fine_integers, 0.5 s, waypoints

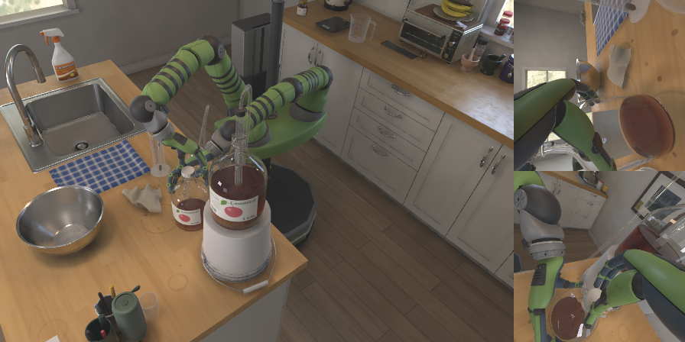R 359 -678 242, 0 0 -100, 77 64 0, 51, tips 15 8 146, 23 74 144, 6 74 144. L 353 -663 122, 55 -54 -64, 71 71 1, 118, tips 16 32 137, 23 -113 143, 6 -114 143. Camera 1194 -1095 1125, -55 47 -69, 61 79 5
35949,-67850,24198,13386,28420,13,5105,1508,774,14624,2277,7356,14401,592,7404,14430,35284,-66346,12157,8851,21230,-3990,11810,1564,3235,13739,2286,-11260,14327,586,-11370,14300

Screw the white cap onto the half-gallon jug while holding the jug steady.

36005,-67880,24087,13394,28418,14,4356,1509,1173,14624,2277,6856,14401,592,6804,14329,35261,-66499,12002,8822,21241,-4095,11581,1755,1603,14391,2217,-9895,14609,518,-10492,14359
